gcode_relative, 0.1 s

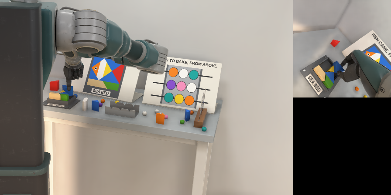R 568 -85 64, 2 2 -100, 100 1 2, 5, tips 16 33 124, 16 59 125, 7 46 63, -10 43 56, -22 41 51. Base. Camera -1081 -189 606, 94 -12 -33, -11 -99 6

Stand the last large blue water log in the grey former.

G91 G1 X0.3 Y0.2 Z-3.9 A0.0 B0.0 C0.0 S0.0
